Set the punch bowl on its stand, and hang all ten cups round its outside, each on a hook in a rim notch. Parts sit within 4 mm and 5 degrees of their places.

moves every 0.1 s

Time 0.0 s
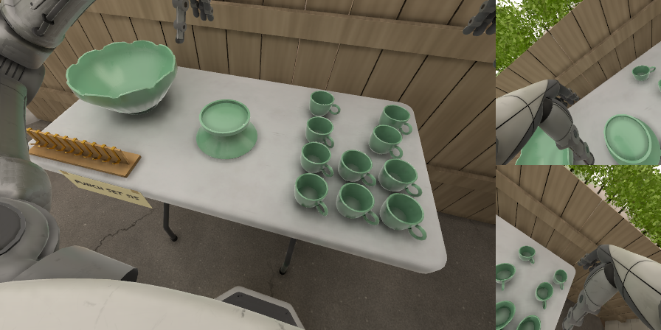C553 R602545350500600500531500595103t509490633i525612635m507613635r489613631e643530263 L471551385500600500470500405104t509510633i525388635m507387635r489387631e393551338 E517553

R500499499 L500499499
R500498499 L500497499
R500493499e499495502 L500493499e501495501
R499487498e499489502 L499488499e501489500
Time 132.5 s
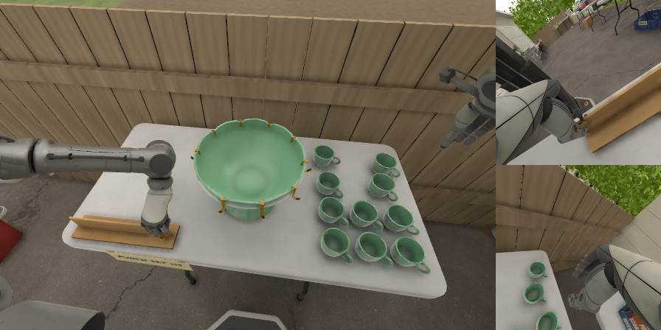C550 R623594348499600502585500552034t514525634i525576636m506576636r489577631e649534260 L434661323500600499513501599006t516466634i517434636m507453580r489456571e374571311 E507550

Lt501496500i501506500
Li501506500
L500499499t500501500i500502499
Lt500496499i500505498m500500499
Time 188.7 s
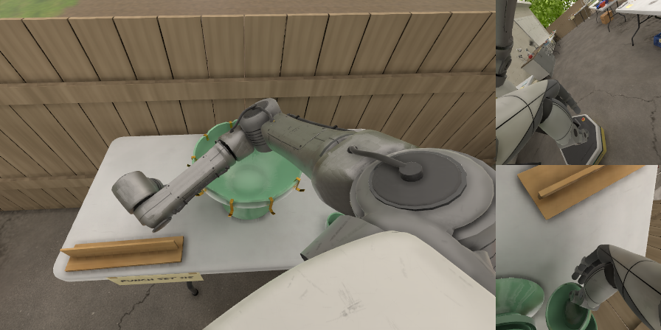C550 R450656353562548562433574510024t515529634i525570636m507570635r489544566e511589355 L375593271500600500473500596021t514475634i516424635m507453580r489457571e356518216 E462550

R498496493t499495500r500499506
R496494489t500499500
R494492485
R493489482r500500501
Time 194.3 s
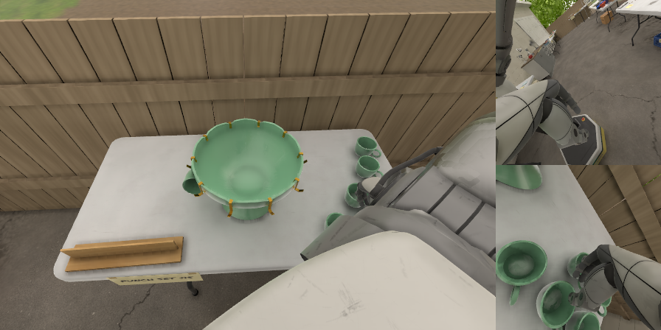C550 R596659337529594485482521596028t515528634i525572636m507572636r489544571e618525326 L374593271500600500473500596021t514475634i516424635m507453580r489457571e355518217 E462550

R500510498t501505500i500494500m500494500
R500513498501501500500t501506500i500494500m500494500
R500514498t501506500i500494500m500494500
R500513499i500494500m500494500
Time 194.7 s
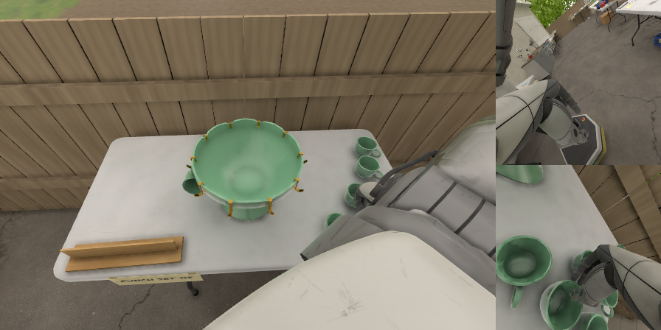C550 R596665337529595485483521596013t516535635i525565636m507564636r489544571e619531326 L374593271500600500473500596021t514475634i516424635m507453580r489457571e355518217 E462550

R500509499t501505500i500494500m500494500
R500505499t501506500i500494500m500495500
R500502499i500493500m500494500
Rt501506500
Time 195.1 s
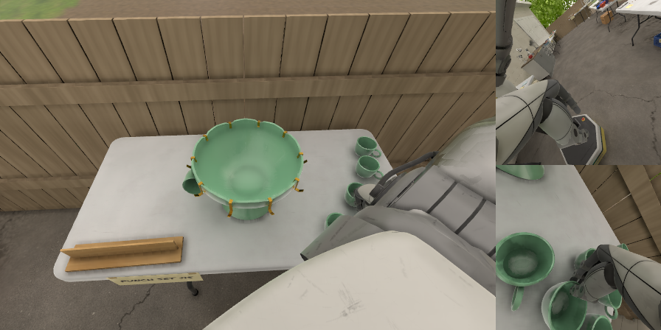C550 R596668337529595485483521596001t517540635i526558637m507557636r489544571e619534327 L374593271500600500473500596021t514475634i516424635m507453580r489457571e355518217 E462550

Rt500502499i500497499m500499499
Rt501510497i499495498m499497498r500500499
Rt502516493i498492496m499494496r500500497
Rt502520492i497490495m499492495
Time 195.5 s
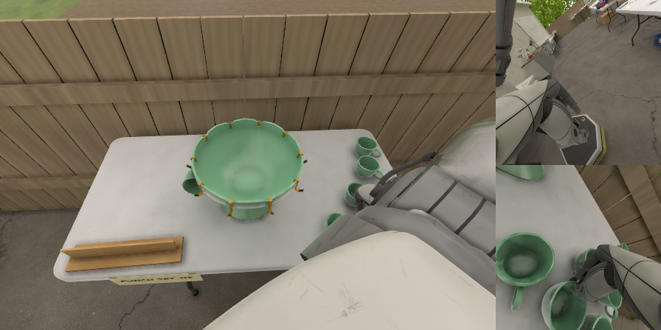C550 R596668337529595485483521596000t517542634i526557636m507556635r489544570e619534327 L374593271500600500473500596021t514475634i516424635m507453580r489457571e355518217 E462550

Rt502519493m499492496r500500497
Rt502518493i497489496r500500497
Rt502518493r500500497
Rt501518493r500500497
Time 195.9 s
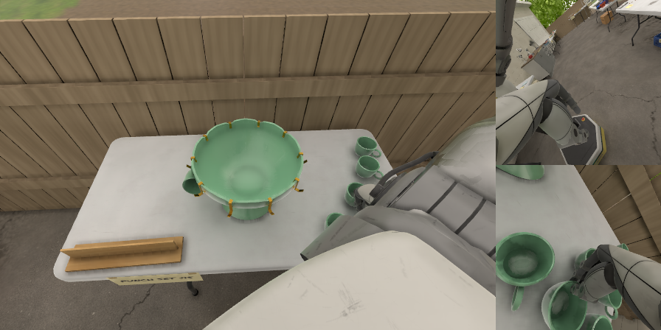C550 R596668337529595485483520596000t517542634i526557636m506555635r489544565e619534327 L374593271500600500473500596021t514475634i516424635m507453580r489457571e355518217 E462550

Rt501518493r500501497
R500495499t501518493r500501497
R500489499t501518493r500501497
R500480499t501518493r500501498
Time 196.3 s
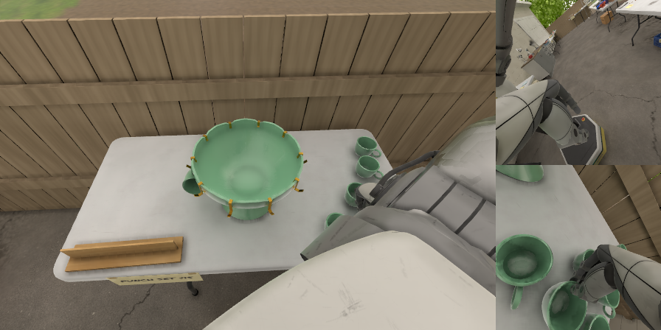C550 R596665337529595485483520596000t517542634i526557636m506555635r489545562e619533326 L374593271500600500473500596021t514475634i516424635m507453580r489457571e355518216 E462550

R500472499t501518493
R499466498500499500500t501519493r500502499
R498464499500498499500t501518493e492463490
R496468500500494498500t501519493
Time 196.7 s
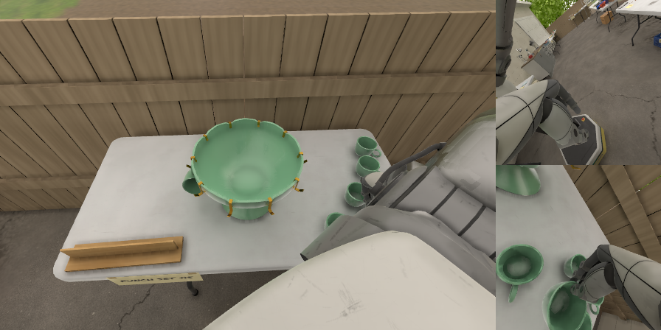C550 R595650337530594486480520596000t517542634i526557636m506555635r489547560e616518324 L374593271500600500473500596021t514475634i516424635m507453580r489457571e355518217 E462550

R493475500501489497500t501519493m500494497
R491484501503484495500t500519493
R488491502504479494500t500519493
R485496501504476494500t500519493
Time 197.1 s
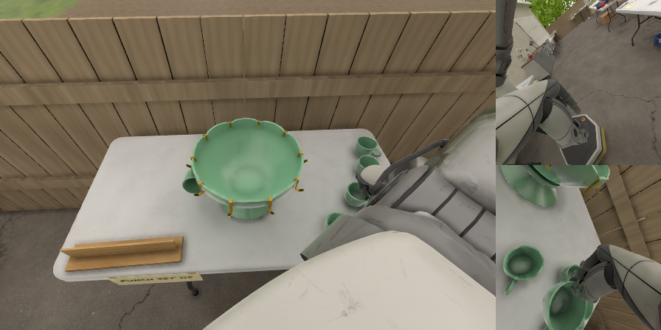C550 R592645339538592497461519590000t517542634i526557636m506555635r489547560e615512322 L374593271500600500473500596021t514475634i516424635m507453580r489457571e355518217 E462550

R485498500504476494500t500519493m500494497
R485499499504476493500t500519493
R484500497505476493500t500519493
R483500495505476494500t500519493
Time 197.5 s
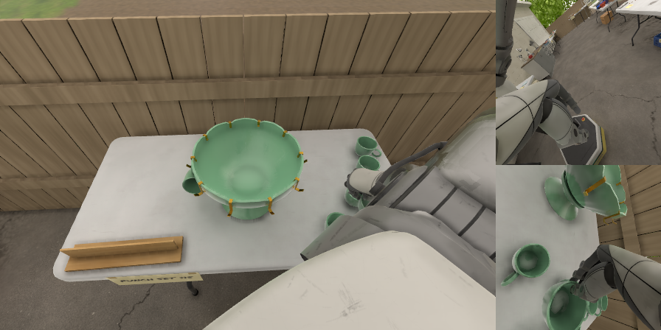C550 R585644339545587522430519569000t517542634i526557636m506555635r489547560e616516323 L374593271500600500473500596021t514475634i516424635m507453580r489457571e355518216 E462550

R483500495505475494500t500519493
R483500493506475494500t500519493i497488495
R483500491507475494500t500519493
R482500489507475494500t500519492
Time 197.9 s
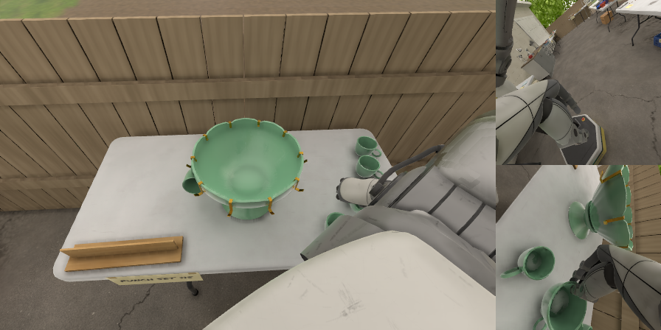C550 R577644338540580546411521540000t517542634i526557636m506555635r489547560e617522325 L374593271500600500473500596021t514475634i516424635m507453580r489457571e355518216 E462550

R481499488507475493500t500519492
R481499486507475494500t500519492
R480500484507475494500t499519492
R480501481507475495500t499519493
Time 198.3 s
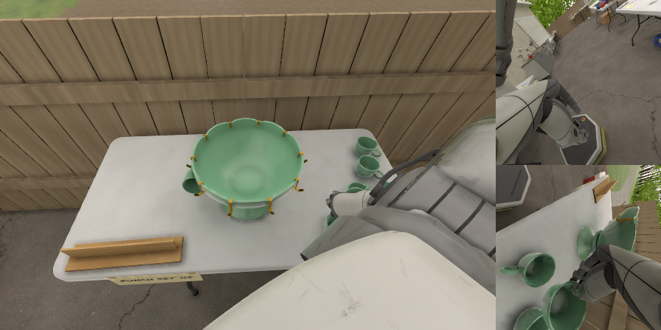C550 R569644334527571565404527511000t517542634i526557636m506555635r489547560e619528326 L374593271500600500473500596021t514475634i516424635m507453580r489457571e355518216 E462550

R479501480508475495500t499519493
R478502478508475495500t499519493
R477504475508475495500t499519493m500495498
R477505472508475496500t499519493
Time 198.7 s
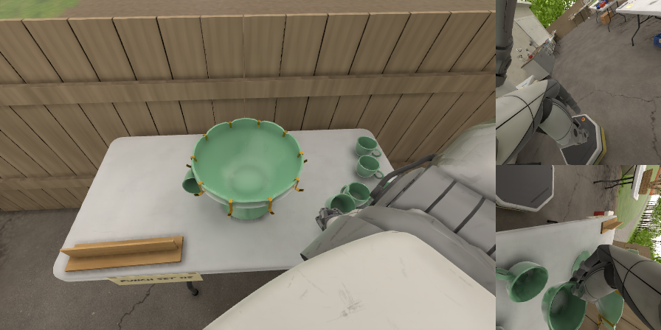C550 R558645325505561579409534479000t517542634i526557636m506555635r489547560e621538326 L374593271500600500473500596021t514475634i516424635m507453580r489457571e355518216 E462550

R476507471509475496500t499519492
R474509470509475496500t499519493
R472512468509475497500t499519493e499540501
R470514468509475498500t499519493e496543501
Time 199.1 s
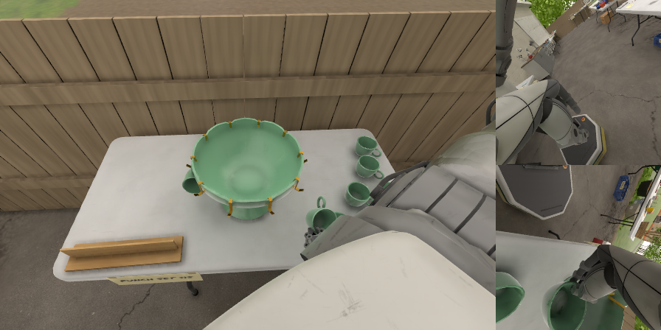C550 R544650311473549583426545450000t517542634i526557636m507555635r489547560e622553326 L374592271500600500473500596021t514475634i516424635m507453580r489457571e355518217 E462550

R468515469510474498500t499519493e495542501
R465516471510475499500t499519493e492543500
R460516473510475500500t499519493e487545501
R455514477511477500500t499519493e484545504
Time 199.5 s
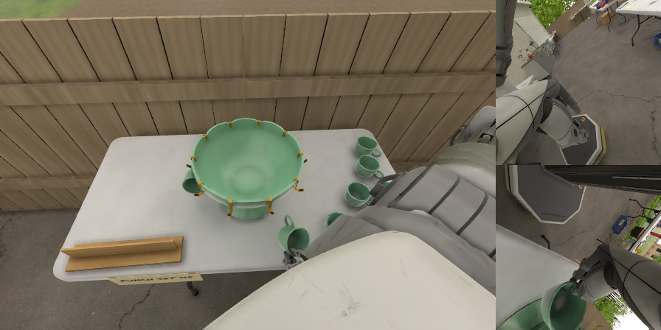C550 R526657299444537574449555434000t517542634i526557636m507556635r489547560e618573326 L374593271500600500473500596021t514475634i516424635m507453580r489457571e355518217 E462550

R450511483511479501500t499519493
R446507490512481502500t499519493
R444505496512484502500t498518493
R443501501512488502500t498518493e463539511
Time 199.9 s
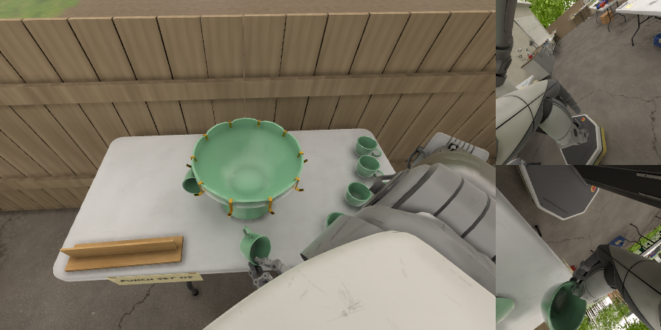C550 R502659295425522562464566434000t517542634i526557636m507556635r489547560e608592328 L374593271500600500473500596021t514475634i516424635m507453580r489457571e356518217 E462550

R442497505513492503500t498518493e458538512
R443494511513495503500t498518493e456534511
R444492518514498503500t498518493e456528511
R447490526515502503500t498518493e456523511
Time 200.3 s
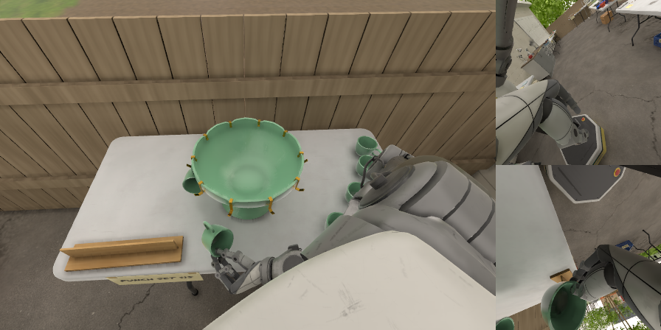C550 R477656302421506561465577446000t517542634i526557636m507556635r489547560e590607333 L374593271500600500473500596021t514475634i516424635m507453580r489457571e356518216 E462550

R451487531515504503500t498518493e457518511
R458487532514505502500t498518493e463512510
R466488530512505501500t498518493e469507509
R477490523508505501500t498518493e478504506
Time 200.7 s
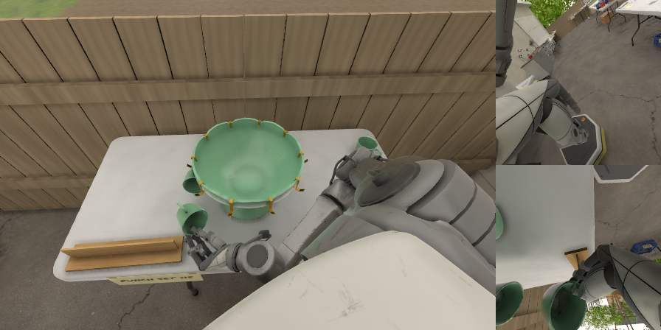C550 R460651315425492565460584464000t517542634i526557636m507556635r489547560e574613337 L374593271500600500473500596021t514475634i516424635m507453580r489457571e356518216 E462550

R487493515505503501500t498518493e487502504
R495496507503502501500t498518493e494501502
Rt498518493
Rt498518493
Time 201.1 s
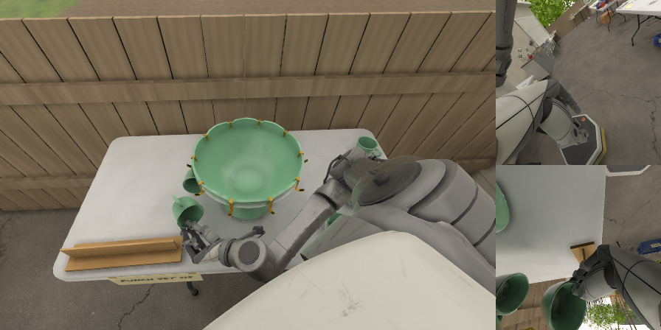C550 R457649318427489567458585468000t517542634i526557636m507556635r489547560e570614338 L374593271500600500473500596021t514475634i516424635m507453580r489457571e356518216 E462550

Rt498518493
Rt498518493
Rt498518493
Rt498518493
R502500499t498518493
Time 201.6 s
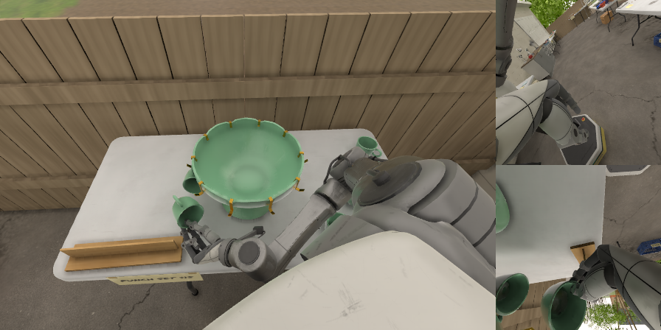C550 R457649318427489567458585468000t517542634i526557636m507556635r489547560e570614338 L374593271500600500473500596021t514475634i516424635m507453580r489457571e356518216 E462550

Rt498518493
Rt498518493
Rt497518493
Rt497518493
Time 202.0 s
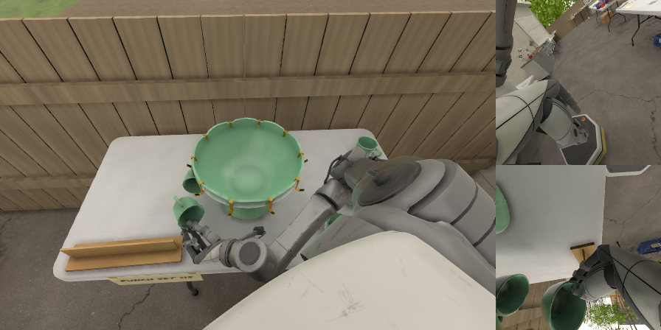C550 R457650318427489567458585468000t517542634i526557636m507556635r489547560e570614338 L374593271500600500473500596021t514475634i516424635m507453580r489457571e356518216 E462550

R502499501500500502500t497518493
R504500503498500505500t497518493
R508502506496500508500t497518493
R511503508496500510500t497518493
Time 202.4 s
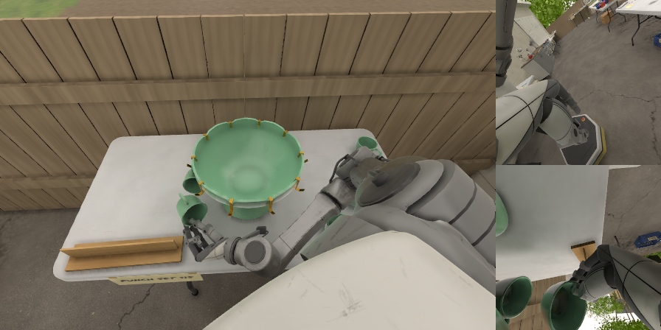C550 R460650320428485568451580465000t517542634i526557636m507556635r489547560e574613337 L374593271500600500473500596021t514475634i516424635m507453580r489457571e356518216 E462550

R512505508497500509500t497518493
R510504508498499506500t497518493
R509504506t497518493
R508504506t497518493
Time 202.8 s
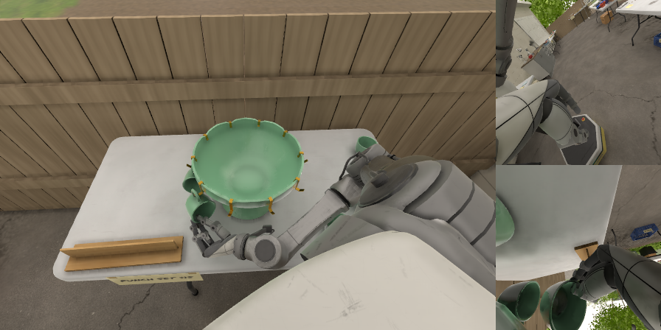C550 R464652323429482568446575463000t517542634i526557636m507556635r489547560e580610337 L374593271500600500473500596021t514475634i516424635m507453580r489457571e356518216 E462550

R506505505t497518493
R505505504t497518493
R505505503t497518493
R503506502t497518493
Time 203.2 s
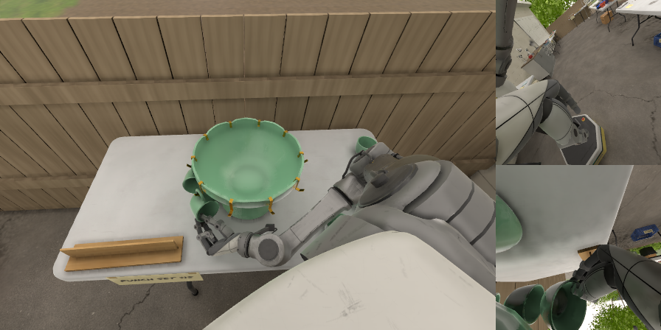C550 R466655325429482568446575463000t517542634i526557636m507556635r489547560e582609337 L374593271500600500473500596021t514475634i516424635m507453580r489457571e356518216 E462550

R502505501t497518493
R501503500t497518493
R501502500t497518493
Rt497518493
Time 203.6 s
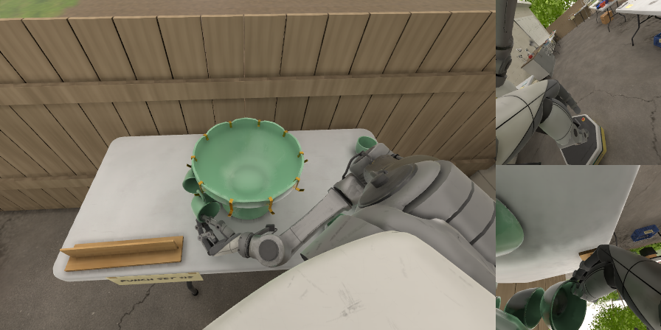C550 R466657326429482568446575463000t517543634i526557636m507556635r489547560e582609336 L374593271500600500473500596021t514475634i516424635m507453580r489457571e356518216 E462550

Rt497518493
Rt496518493
Rt496518493
Rt496518493
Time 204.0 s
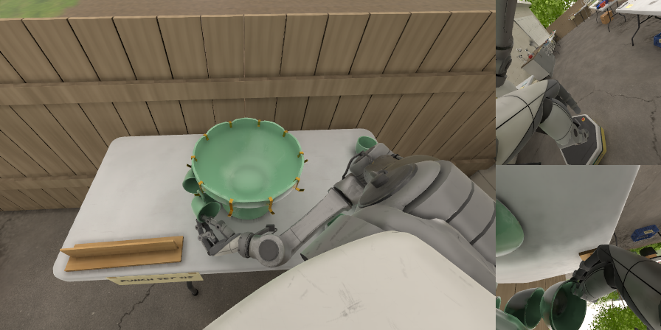C550 R466657326429482568446575463000t517542634i526557636m507556635r489547560e582609336 L374593271500600500473500596021t514475634i516424635m507453580r489457571e356518216 E462550

R500497499t496518493
Rt496518493
R499498500500498500500t496518493
R498500500500497500500t496518493
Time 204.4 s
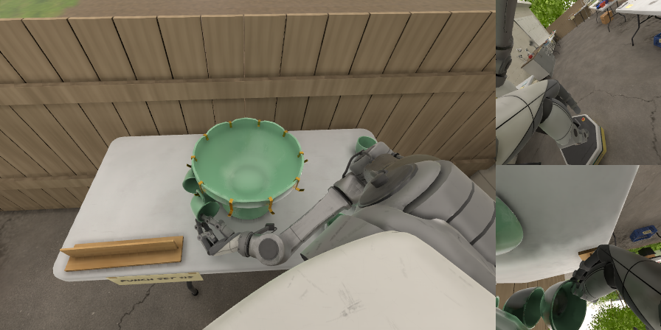C550 R466656326428482567446575461000t517542634i526557636m507556635r489547560e582609337 L374593271500600500473500596021t514475634i516424635m507453580r489457571e356518216 E462550

R499501500t496518493
Rt496518493
Rt496518493
R500499499t496518493
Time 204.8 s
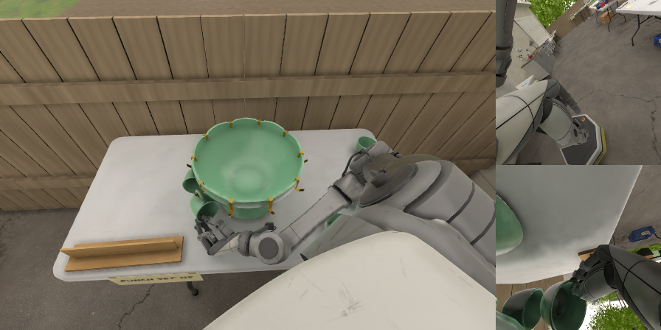C550 R465657326427482566447575461000t517542634i526557636m507556635r489547560e582608337 L374593271500600500473500596021t514475634i516424635m507453580r489457571e356518216 E462550

Rt496518493
Rt496518493
R501500499t498509497i498494498m500497499
Rt500501500i500499500m500499500
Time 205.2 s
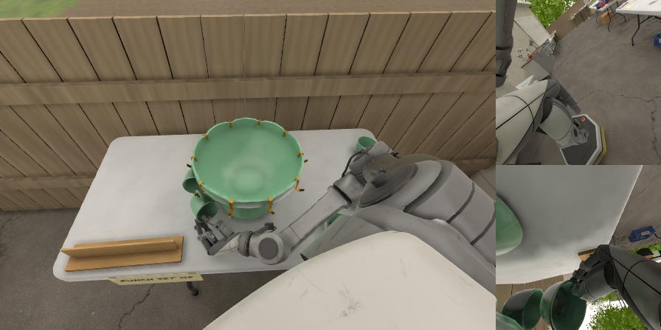C550 R465657326427482566447575461000t517542634i526558636m507556636r489547560e581608337 L374593271500600500473500596021t514475634i516424635m507453580r489457571e356518216 E462550

R501500499t500499500i500501500m500501500
hold
Rt500499499i500500499m500501499
Ri500501500m500502500
